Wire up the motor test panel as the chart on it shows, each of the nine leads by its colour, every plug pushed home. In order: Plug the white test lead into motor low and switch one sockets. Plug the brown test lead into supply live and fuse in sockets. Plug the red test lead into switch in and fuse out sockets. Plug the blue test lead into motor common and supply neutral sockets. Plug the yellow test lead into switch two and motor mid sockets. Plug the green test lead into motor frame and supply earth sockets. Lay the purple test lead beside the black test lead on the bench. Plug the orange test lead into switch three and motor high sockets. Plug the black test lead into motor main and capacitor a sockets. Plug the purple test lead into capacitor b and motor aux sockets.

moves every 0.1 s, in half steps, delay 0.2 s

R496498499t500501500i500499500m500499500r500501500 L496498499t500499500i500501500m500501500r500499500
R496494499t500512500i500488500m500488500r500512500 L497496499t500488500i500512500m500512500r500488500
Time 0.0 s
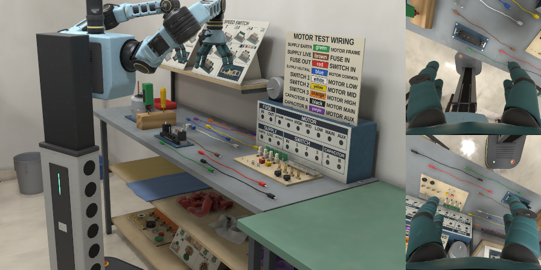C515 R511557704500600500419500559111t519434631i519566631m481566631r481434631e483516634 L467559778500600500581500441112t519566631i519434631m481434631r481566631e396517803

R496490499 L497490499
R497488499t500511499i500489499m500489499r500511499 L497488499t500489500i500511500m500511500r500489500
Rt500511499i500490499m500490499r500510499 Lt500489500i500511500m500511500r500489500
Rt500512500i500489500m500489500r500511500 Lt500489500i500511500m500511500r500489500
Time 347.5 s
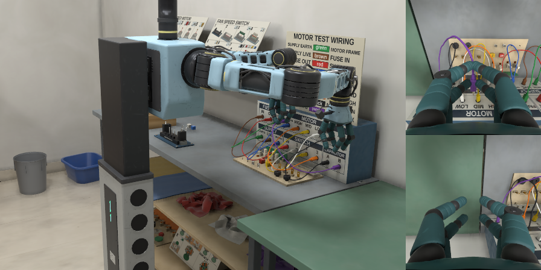C515 R604606615500600504449497586020t518482631i519518631m481518631r481482631e559549554 L570601675500600501450500586000t519503631i519494632m481489631r481511631e510554721

hold
hold
hold
hold
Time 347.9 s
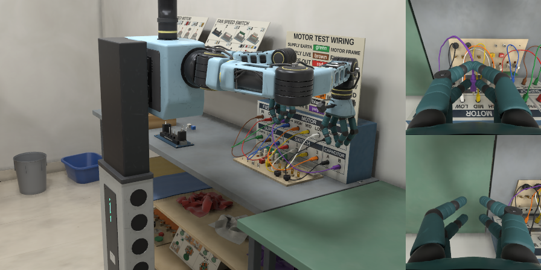C515 R602600607500600501449499586020t518482631i519518631m481518631r481482631e553547547 L570601675500600501450500586000t519503631i519494632m481489631r481511631e510554721

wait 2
R499498503
R498498505 L496498506 B500500499
R499498509 L495500508500498500500 B500499497
R499498515500498500500 L494500513 B499498495
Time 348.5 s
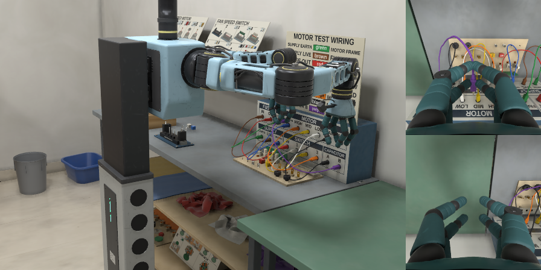C515 R602600606500600500449500586020t518482631i519518631m481518631r481482631e554547547 L570601675500600501450500586000t519503631i519494632m481489631r481511631e510554721

R500498519 L493500515500496500500 B499498494
R500498523500496500500 L490498520 B499498492
R500498530499496498500 L488498526500496500500 B499497490
R501498538499494498500 L488498532500494500500 B499497488
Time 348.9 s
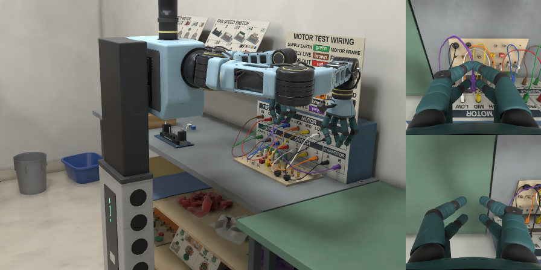C515 R603600606499600500449500586020t518482631i519518631m481518631r481482631e554547547 L571601674500600501450499587000t519503631i519494632m481489631r481511631e510554721

R502498540500494500500 L486498533500494500500 B499497487
R502498546500492500500 L486500537500492500500 B499496486
R501498551502492499500 L483500542500492500500 B499495485
R503498554502492499500 L484500544500492500500e483498536 B498495483
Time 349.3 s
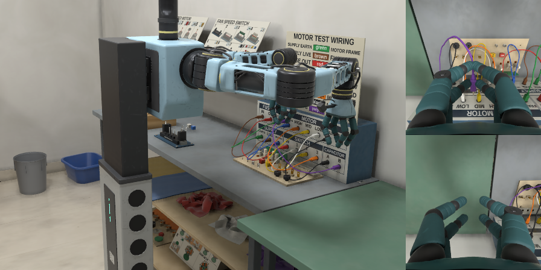C515 R602600606500600500450500586020t518482631i519518631m481518631r481482631e554547546 L571600674500600501450500587000t519503631i519494632m481489631r481511631e512554723

R504498558502492499500 L483498547500492500500 B498495481
R503498563500490500500 L480498552500490500500 B498495480
R503498567499490498500 L479498554499490503500 B498494479
R504498571499488498500e535498549 L479500559499490503500 B498494479
